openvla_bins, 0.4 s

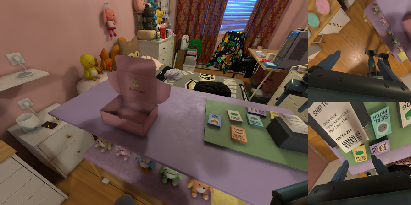R 615 16 543, 9 71 70, -82 -34 46, 68. L -474 0 225, 0 81 59, 98 -12 17, 110. Base. Head -12 36. Camera 443, 0 -81 -59

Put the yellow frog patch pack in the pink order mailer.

135 149 155 130 128 125 157 128 128 128 128 128 128 255 128 128 128 128 128
